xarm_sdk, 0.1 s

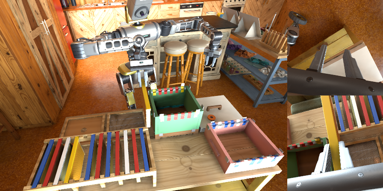R 494 -210 370, 50 -20 -84, -37 -93 1, 18. L 350 438 242, -1 1 -100, 92 39 0, 36. Base. Camera 1086 -512 821, -70 36 -62, 48 88 -4
right.set_servo_cartesian([493.8, -210.4, 370.1, 179.5, -32.9, -21.2])
right.set_gripper_position(136)
left.set_servo_cartesian([350.3, 438.4, 241.6, -180.0, -0.8, 112.9])
left.set_gripper_position(278)
base.move(0.0, 0.0, 0.0)

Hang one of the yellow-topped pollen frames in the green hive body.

right.set_servo_cartesian([493.1, -157.9, 373.1, 179.7, -33.1, -21.2])
right.set_gripper_position(0)
left.set_servo_cartesian([350.0, 438.5, 241.2, -179.9, -0.8, 112.9])
